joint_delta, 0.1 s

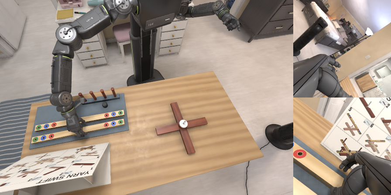R joints 45 81 -69 58 121 -33 -25, 466 -638 47, 4 14 -99, 97 -25 0, 46, tips 13 11 104, 20 69 105, 5 70 105, -8 34 55, -18 33 50. L joints -37 20 55 139 91 -44 63, 351 365 269, 67 -75 3, -74 -65 19, 61, tips 13 11 103, 13 -89 104, 5 -37 62, -8 -34 56, -18 -33 50. Torso joints 739. Base. Camera 798 -442 767, -43 23 -88, 45 89 1

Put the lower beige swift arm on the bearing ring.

R476476505471528515466484t500509500i500489500m500489500r500500500l500500500 L500500500500500500500499t500500500i500500500m500500500r500500500l499500500
